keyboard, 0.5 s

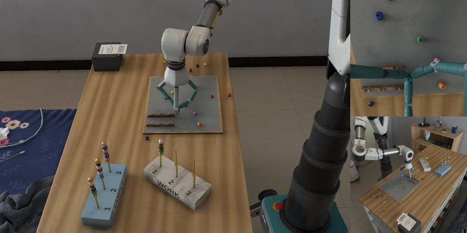R -20 901 1038, 0 100 0, 83 -1 -56, 8, tips 0 -9 168, 10 5 167, -9 5 167. Base. Camera 1729, -2 66 75, 100 4 0

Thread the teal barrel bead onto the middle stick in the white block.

> a1 r51 s100 q8 x8
